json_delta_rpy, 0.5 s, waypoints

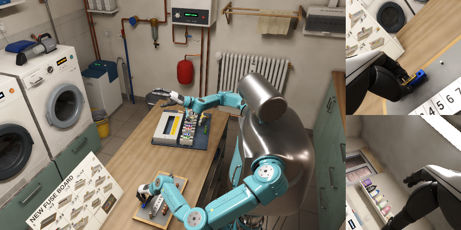R 529 -257 1294, 97 -11 -22, 25 32 91, 96, tips 15 -12 123, 21 106 124, 4 106 125. L 561 84 897, 4 -1 -100, -97 25 -4, 7, tips 16 -37 124, 22 -59 125, 4 -59 125. Base. Camera 304 875 2014, 11 -81 -58, -99 -11 -3

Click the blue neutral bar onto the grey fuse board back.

{"right": {"position": {"x": -0.6, "y": 0.8, "z": -0.3}, "rotation": {"roll": 0.3, "pitch": 0.5, "yaw": 0.6}, "thumb": {"thumb_x": -0.1, "thumb_y": 0.1, "thumb_z": 0.0}, "index": {"index_x": 0.0, "index_y": -0.1, "index_z": 0.0}, "middle": {"middle_x": 0.0, "middle_y": -0.1, "middle_z": 0.0}}, "left": {"position": {"x": 2.0, "y": 0.2, "z": -6.0}, "rotation": {"roll": -0.7, "pitch": -0.7, "yaw": -0.8}, "grip": 0.00, "thumb": {"thumb_x": 5.4, "thumb_y": -40.2, "thumb_z": -23.5}, "index": {"index_x": -2.5, "index_y": 26.9, "index_z": -13.9}, "middle": {"middle_x": 0.3, "middle_y": 13.8, "middle_z": -6.6}}}
